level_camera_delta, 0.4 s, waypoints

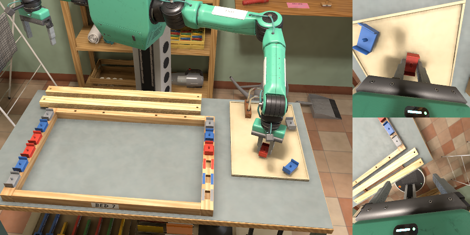R -527 691 1277, 0 100 0, -89 0 46, 110. L 323 979 954, 0 100 0, -91 0 41, 29. Base. Camera 1012, 0 65 76, 100 0 0

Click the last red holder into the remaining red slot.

R500500499500500500500 L482443493500500500471 B500500500
